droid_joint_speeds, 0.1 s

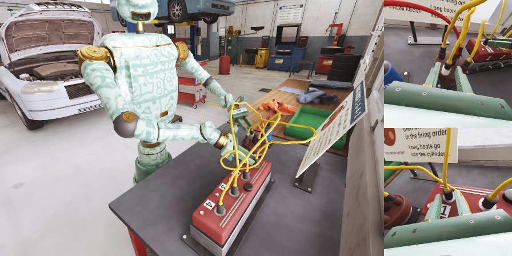R joints 59 15 -83 73 11 -43 80, 627 10 143, 80 36 -48, 42 -91 2, 30. L joints 15 50 -37 108 20 -31 46, 519 242 148, 83 -33 -45, -37 -93 1, 34. Torso joints 414. Base. Camera 819 -580 588, -57 68 -46, 78 63 -2

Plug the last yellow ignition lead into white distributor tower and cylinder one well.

[0.19, 0.51, -0.15, 1.09, 0.67, -0.79, -0.01, 0.72, -0.38, 0.63, 0.26, 0.72, 0.17, -0.28, 0.26, 0.69, -0.004, 0.000, 0.000, 0.00]
